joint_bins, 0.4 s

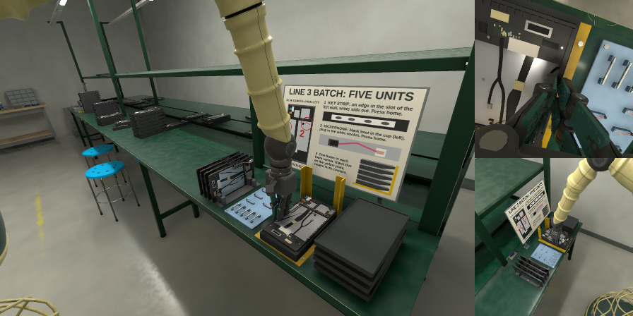R joints 118 9 -7 101 12 -16 -10, 715 -349 45, 2 2 -100, 21 98 2, 6. Torso joints 726. Camera 192 -614 503, 71 57 -41, 59 -80 -9

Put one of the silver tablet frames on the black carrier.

127 128 128 128 128 128 128 0 128
